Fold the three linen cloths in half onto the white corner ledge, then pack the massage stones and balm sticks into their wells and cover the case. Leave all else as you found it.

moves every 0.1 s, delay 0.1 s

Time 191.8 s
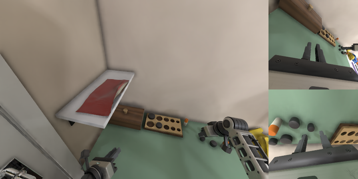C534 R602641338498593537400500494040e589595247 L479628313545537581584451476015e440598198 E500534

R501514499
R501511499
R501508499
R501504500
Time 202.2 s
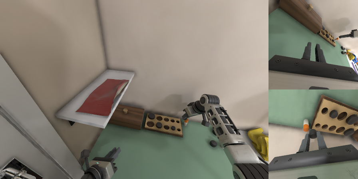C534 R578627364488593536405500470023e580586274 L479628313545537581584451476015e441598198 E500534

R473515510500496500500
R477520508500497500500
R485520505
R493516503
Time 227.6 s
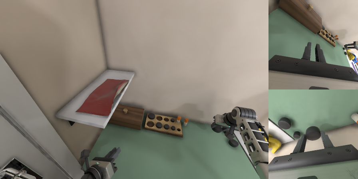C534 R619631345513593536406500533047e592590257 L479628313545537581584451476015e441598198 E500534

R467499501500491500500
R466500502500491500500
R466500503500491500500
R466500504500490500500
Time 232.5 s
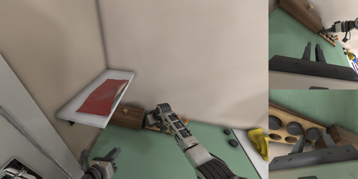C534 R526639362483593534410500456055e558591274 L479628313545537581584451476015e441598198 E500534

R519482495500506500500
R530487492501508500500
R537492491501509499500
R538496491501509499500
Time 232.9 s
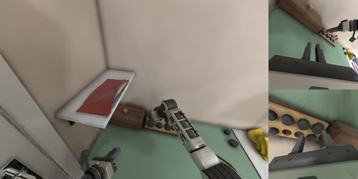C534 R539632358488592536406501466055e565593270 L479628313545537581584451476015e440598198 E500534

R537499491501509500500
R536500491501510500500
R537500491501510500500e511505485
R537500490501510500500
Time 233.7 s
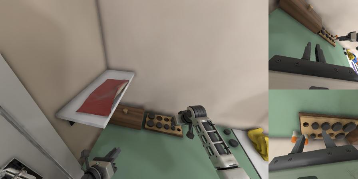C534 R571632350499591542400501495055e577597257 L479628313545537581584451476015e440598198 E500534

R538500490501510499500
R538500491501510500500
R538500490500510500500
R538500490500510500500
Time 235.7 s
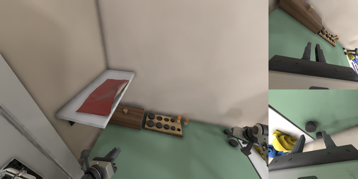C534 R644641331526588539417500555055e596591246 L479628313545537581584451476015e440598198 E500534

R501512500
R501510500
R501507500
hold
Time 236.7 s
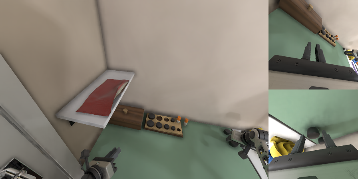C534 R645645331526588539417500555055e595591247 L479628313545537581584451476015e441598198 E500534

hold
R500500500500500500495
hold
R500500500500500500495
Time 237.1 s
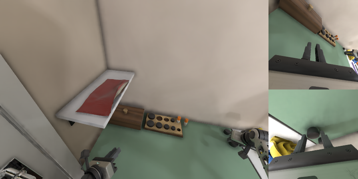C534 R645645331526588539417500555045e595591247 L479628313545537581584451476015e441598198 E500534

hold
R500500500500500500495
hold
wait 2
R500492500500500500495
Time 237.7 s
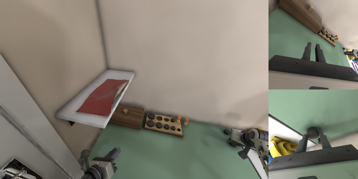C534 R645645331526588539417500555039e595591247 L479628313545537581584451476015e441598198 E500534

R500483500
R496475502500497500500
R489472506500494500500
R479473510500493500500
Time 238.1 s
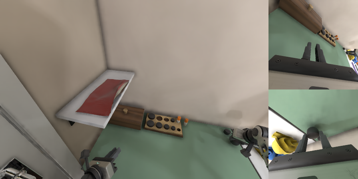C534 R643636332525588540414500552038e597591245 L479628313545537581584451476015e440598198 E500534

R472478513500492500500
R469487513500490500500
R469494512500489500500
R468499511500489500500
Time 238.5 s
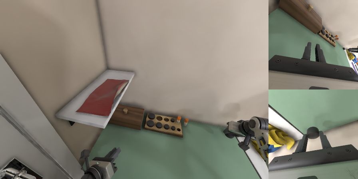C534 R632629336520588542409501541038e595591246 L479628313545537581584451476015e441598198 E500534

R467500511500489500500
R465500511500488500500
R464500510500488501500
R464500510500488501500
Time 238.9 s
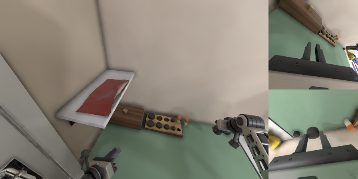C534 R617629341512588545403501524038e593593247 L479628313545537581584451476015e441598198 E500534

R463500511501488500500
R462500511501488500500
R462500511500488500500
R462499511500488500500
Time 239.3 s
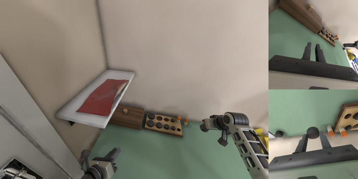C534 R600629346504588547400500507038e589594250 L479628313545537581584451476015e441598198 E500534

R462500510500488500500
R461500510500488501500
R462499510500488501500
R463500510500488500500
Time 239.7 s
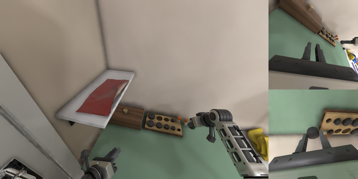C534 R583629350495588547401500488038e585595254 L479628313545537581584451476015e441598198 E500534

R464500510500488500500
R464500510500488500500
R465500509500488500500
R467499509500488500500e487500513
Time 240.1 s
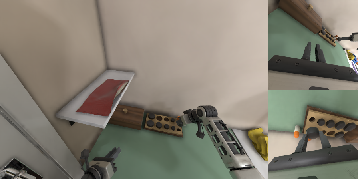C534 R567630355486588545405500470038e581594260 L479628313545537581584451476015e441598198 E500534

R468499509500488500500
R470500509500489500500
R473500513500491500500
R477503522500493500500
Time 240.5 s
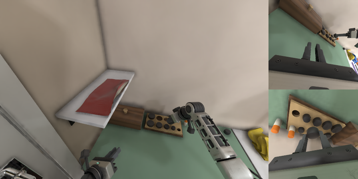C534 R554629359479588542411501454038e575593267 L479628313545537581584451476015e441598198 E500534

R482506531500494500500
R485509532501495500500
R488511526501496500500
R492514515
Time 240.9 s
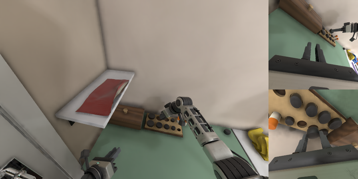C534 R545633372475588539416501446038e568586279 L479628313545537581584451476015e441598198 E500534

R495515506
R498510501
R500503500
hold
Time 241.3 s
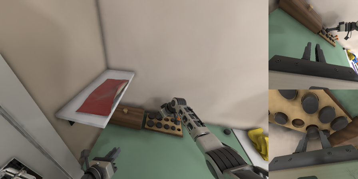C534 R544638374475588540416501446038e566585281 L479628313545537581584451476015e441598198 E500534

hold
R500500500
R500502500
R500503500
R501504500
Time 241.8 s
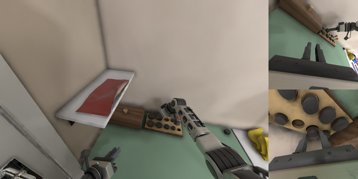C534 R544639374475588540416501446038e566585281 L479628313545537581584451476015e441598198 E500534

R501504500
R500504500
R499504500
R500504500
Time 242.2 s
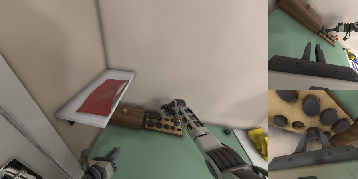C534 R544641374475588540416501446038e565585281 L479628313545537581584451476015e441598198 E500534

R500503500
hold
R500500500500500500510
R500500500500500500509
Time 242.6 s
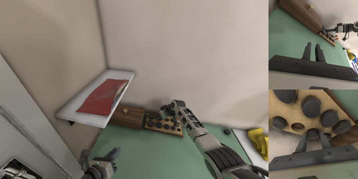C534 R544641374475588540416501446048e565585281 L479628313545537581584451476015e441598198 E500534

hold
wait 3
R500492500
R501482500
R504475498500502500500
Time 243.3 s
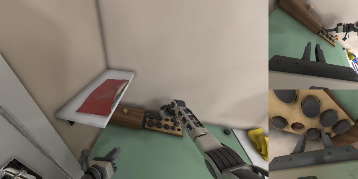C534 R544639374475588540416501446047e566585281 L479628313545537581584451476015e441598198 E500534

R509472495500504500500
R519473489500507500500
R529478484500509501500
R533488484500510501500
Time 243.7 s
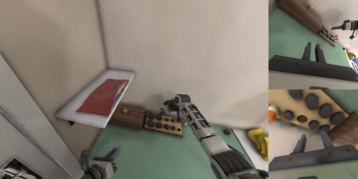C534 R550627371478588542412501453047e573588275 L479628313545537581584451476015e441598198 E500534

R534495488499510500500
R535499491499511500500
R537500491500512500500
R538501491500512500500
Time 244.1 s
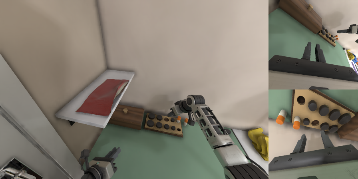C534 R565625365485588544405500468047e579590269 L479628313545537581584451476015e441598198 E500534

R539500492500512500500
R540500493500512500500
R541500493500512500500
R541501492500512500500
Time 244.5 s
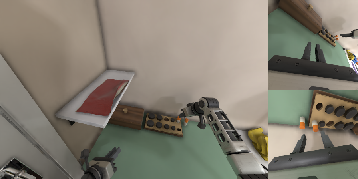C534 R585625362494588547401500488047e585590265 L479628313545537581584451476015e441598198 E500534

R542501493500513500500
R542501493500513500500
R542500493500512500500
R541500493499512499500
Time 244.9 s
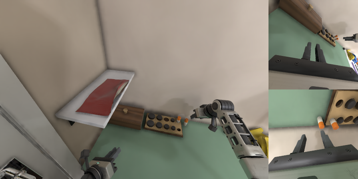C534 R601625359502588547400499505047e590588262 L479628313545537581584451476015e441598198 E500534

R540500493499512499500
R539500494500512500500
R539500494500512500500
R537500493500512500500
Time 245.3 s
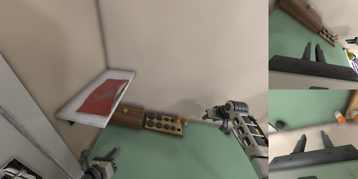C534 R619625356510588545403500523047e594586262 L479628313545537581584451476015e441598198 E500534

R535500493500512500500
R534499493500512500500
R532501493500512500500
R530508493500510499500
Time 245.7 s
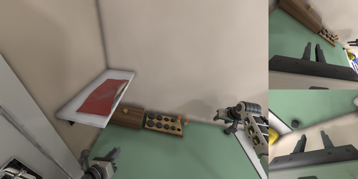C534 R634625353518589543408499540047e597583263 L479628313545537581584451476015e441598198 E500534

R528517493500507499500
R526526493500505500500
R521532494500504500500
R513529496500503500500
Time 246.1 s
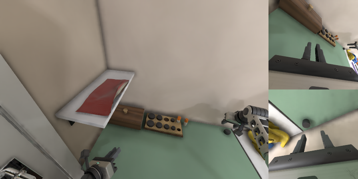C534 R647636350523589540413500550047e598580266 L479628313545537581584451476015e441598198 E500534

R506521499
R502515500
R501513499
R501510499
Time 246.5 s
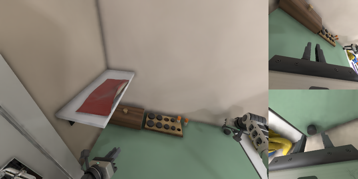C534 R649643349523589540414500551047e597579268 L479628313545537581584451476015e441598198 E500534

R501507500
hold
hold
R500500500
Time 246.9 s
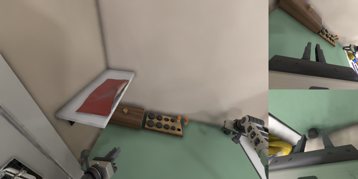C534 R649646349523589540414500551047e597578269 L479628313545537581584451476015e441598198 E500534

R500501500500500500495
hold
R500500500500500500495
hold
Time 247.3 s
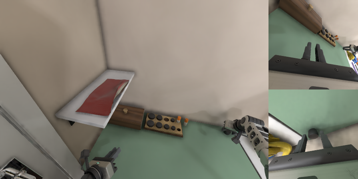C534 R649646349523589540414500551038e597578270 L479628313545537581584451476015e441598198 E500534

R500500500500500500495
hold
R500499500500500500495
hold
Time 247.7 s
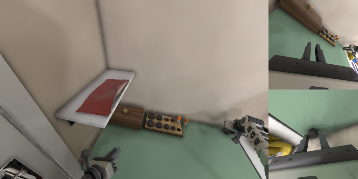C534 R649646349523589540414500551031e597578270 L479628313545537581584451476015e441598198 E500534

hold
R500500500
R500500500500500500495
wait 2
R500492500
R500483501
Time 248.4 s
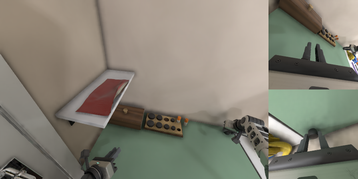C534 R649645349523589540414500551031e597578269 L479628313545537581584451476015e441598198 E500534

R497474501500498500500
R492468502500495500500
R486466503500493500500
R479467505500493500500
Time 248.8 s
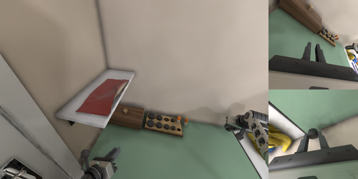C534 R647633350522589541412500547031e599580264 L479628313545537581584451476015e441598198 E500534

R475474506500492500500
R473483507500491500500
R472492507500489500500
R471498507500488500500
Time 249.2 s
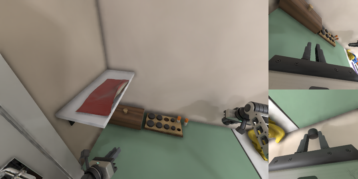C534 R636623352517588544406500535031e598582262 L479628313545537581584451476015e441598198 E500534

R469500507500487500500
R468500507500486500500
R465500507500486501500
R464500508500486501500
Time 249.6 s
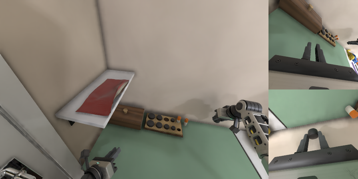C534 R622623355508589546401501515031e596584262 L479628313545537581584451476015e441598198 E500534

R463500508501486500500
R462500508501486500500
R461501507500486500500
R461500507500487500500
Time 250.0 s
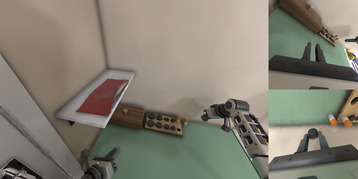C534 R606623359497588547400500494031e592586263 L479628313545537581584451476015e441598198 E500534

R460499508500487500500
R461499509500486500500e486502510
R462500508500486500500
R462501508500486500500
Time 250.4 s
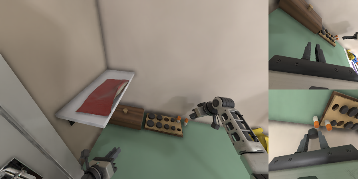C534 R588623362488588545404501474031e587587267 L479628313545537581584451476015e441598198 E500534

R463500509500486500500
R464500509500487501500
R466500509500488501500
R467502509500488500500
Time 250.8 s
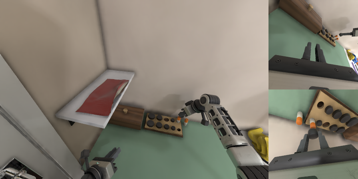C534 R572624366479588542411500455031e582586272 L479628313545537581584451476015e441598198 E500534

R468508510500490500500
R469516510501492500500
R476523508501494500500
R485526505500496500500
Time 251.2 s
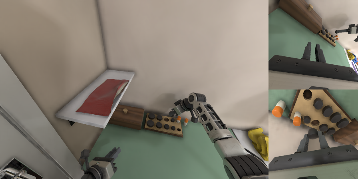C534 R558630370473588538419500442031e575585277 L479628313545537581584451476015e441598198 E500534

R493524502
R497519501
R500511500
hold
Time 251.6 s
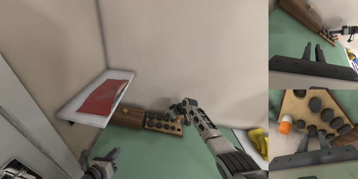C534 R555638371472588538420500440031e572585278 L479628313545537581584451476015e441598198 E500534

hold
hold
R500501500
R501502500
R501503500
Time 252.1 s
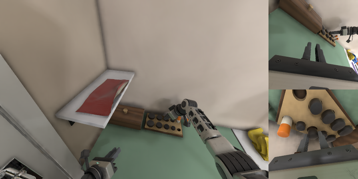C534 R556639371472588538420500440031e572585278 L479628313545537581584451476015e441598198 E500534

R501504500
R500505500
R499504500
R499503500
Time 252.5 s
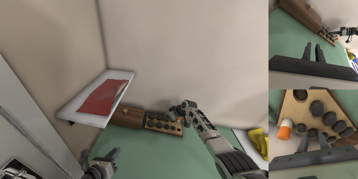C534 R556641371472588538420500440031e572585278 L479628313545537581584451476015e441598198 E500534

R500503500
R500503500
hold
R500500500500500500510
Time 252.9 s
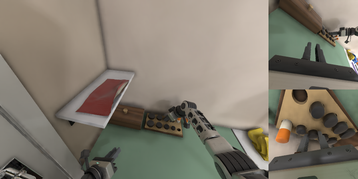C534 R556642371472588538420500440031e572585279 L479628313545537581584451476015e441598198 E500534

R500500500500500500508
hold
hold
hold
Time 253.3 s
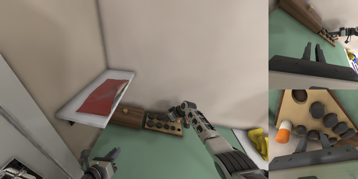C534 R556642371472588538420500440039e572585279 L479628313545537581584451476015e441598198 E500534

hold
R500494500
R500487499
R501481499
R501478500
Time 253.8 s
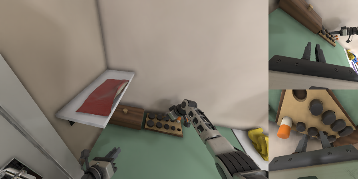C534 R556636371472588538420500440039e573585278 L479628313545537581584451476015e441598198 E500534

R503476500500503499500
R507477498499506499500
R513480495499508500500
R520482494499509500497
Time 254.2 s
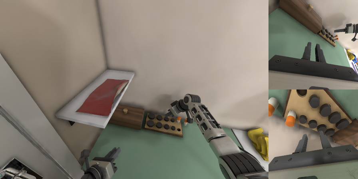C534 R559627370476589539415501447039e576585277 L479628313545537581584451476015e441598198 E500534

R523489493498510500500
R523495493498512500500
R524498494498514499500
R525500494498515499500
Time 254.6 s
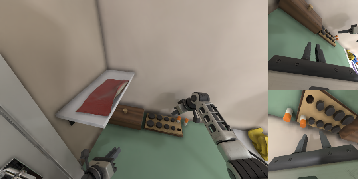C534 R569624367484590541407500463039e580586273 L479628313545537581584451476015e441598198 E500534

R526501495498515499500
R526501496498514499500
R527504497499511499500
R527507497499509500500
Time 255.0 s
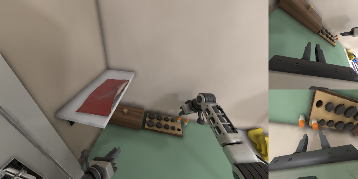C534 R581625365493591541402500483036e583587271 L479628313545537581584451476015e441598198 E500534

R520512498499506500500
R511516499499504499497
R504517500500502499497
R500516500
